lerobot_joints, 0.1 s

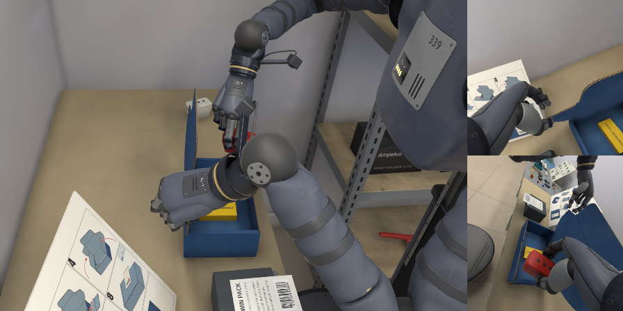R joints 33 66 -55 128 73 -53 -21, 371 -171 155, 2 -1 -100, 30 95 -1, 33, tips 15 21 124, 24 70 125, 7 70 125, -10 43 56, -22 42 50. L joints 13 14 -19 127 18 -91 41, 474 94 205, 2 -38 -93, -100 -6 0, 22, tips 15 -28 124, 24 -65 125, 6 -66 126, -10 -40 66, -21 -39 60. Torso joints 792. Base. Camera 457 594 723, -9 -78 -63, -100 4 8
{"right_j1.pos": 33.2, "right_j2.pos": 65.6, "right_j3.pos": -55.4, "right_j4.pos": 127.9, "right_j5.pos": 73.4, "right_j6.pos": -52.7, "right_j7.pos": -21.2, "right_grip.pos": 35, "right_thumb_x.pos": 15.2, "right_thumb_y.pos": 21.2, "right_thumb_z.pos": 124.1, "right_index_x.pos": 24.0, "right_index_y.pos": 69.6, "right_index_z.pos": 125.2, "right_middle_x.pos": 6.5, "right_middle_y.pos": 69.7, "right_middle_z.pos": 125.1, "right_ring_x.pos": -10.0, "right_ring_y.pos": 42.7, "right_ring_z.pos": 55.6, "right_little_x.pos": -21.8, "right_little_y.pos": 41.9, "right_little_z.pos": 50.5, "left_j1.pos": 12.8, "left_j2.pos": 14.3, "left_j3.pos": -19.0, "left_j4.pos": 127.4, "left_j5.pos": 17.7, "left_j6.pos": -90.8, "left_j7.pos": 41.3, "left_grip.pos": 23, "left_thumb_x.pos": 14.9, "left_thumb_y.pos": -28.4, "left_thumb_z.pos": 124.0, "left_index_x.pos": 23.6, "left_index_y.pos": -65.0, "left_index_z.pos": 125.2, "left_middle_x.pos": 5.9, "left_middle_y.pos": -65.6, "left_middle_z.pos": 125.6, "left_ring_x.pos": -9.8, "left_ring_y.pos": -40.2, "left_ring_z.pos": 66.0, "left_little_x.pos": -21.3, "left_little_y.pos": -39.3, "left_little_z.pos": 59.7, "t1.pos": 792.2, "forward.pos": 0.0, "left.pos": 0.0, "turn_left.pos": 0.0}

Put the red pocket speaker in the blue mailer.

{"right_j1.pos": 37.9, "right_j2.pos": 52.8, "right_j3.pos": -59.3, "right_j4.pos": 123.9, "right_j5.pos": 70.2, "right_j6.pos": -59.3, "right_j7.pos": -21.3, "right_grip.pos": 20, "right_thumb_x.pos": 17.1, "right_thumb_y.pos": 44.0, "right_thumb_z.pos": 118.1, "right_index_x.pos": 22.6, "right_index_y.pos": 57.9, "right_index_z.pos": 122.2, "right_middle_x.pos": 5.4, "right_middle_y.pos": 57.9, "right_middle_z.pos": 121.1, "right_ring_x.pos": -10.1, "right_ring_y.pos": 43.0, "right_ring_z.pos": 55.5, "right_little_x.pos": -21.4, "right_little_y.pos": 41.9, "right_little_z.pos": 50.3, "left_j1.pos": 12.7, "left_j2.pos": 14.3, "left_j3.pos": -18.9, "left_j4.pos": 127.3, "left_j5.pos": 17.8, "left_j6.pos": -90.6, "left_j7.pos": 41.3, "left_grip.pos": 23, "left_thumb_x.pos": 15.0, "left_thumb_y.pos": -28.3, "left_thumb_z.pos": 124.1, "left_index_x.pos": 23.6, "left_index_y.pos": -65.1, "left_index_z.pos": 125.2, "left_middle_x.pos": 5.9, "left_middle_y.pos": -65.6, "left_middle_z.pos": 125.7, "left_ring_x.pos": -10.7, "left_ring_y.pos": -40.4, "left_ring_z.pos": 65.9, "left_little_x.pos": -21.0, "left_little_y.pos": -39.3, "left_little_z.pos": 60.2, "t1.pos": 792.4, "forward.pos": -0.1, "left.pos": 0.0, "turn_left.pos": 0.0}
